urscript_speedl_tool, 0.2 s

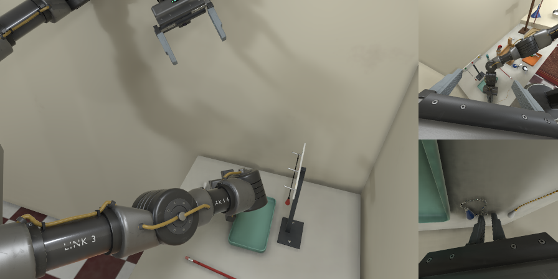R 41 779 707, -15 72 68, -97 0 -22, 16. L -27 308 690, 43 62 -66, -90 34 -27, 110. Camera 1616, 0 64 77, 100 0 0

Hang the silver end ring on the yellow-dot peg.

speedl(in_tool([0.003, -0.002, 0.004, 0.00, 0.00, 0.00]), a=5) # right
rq_move(219) # right
speedl(in_tool([0.000, 0.000, 0.000, 0.00, 0.00, 0.00]), a=5) # left
rq_move(0) # left
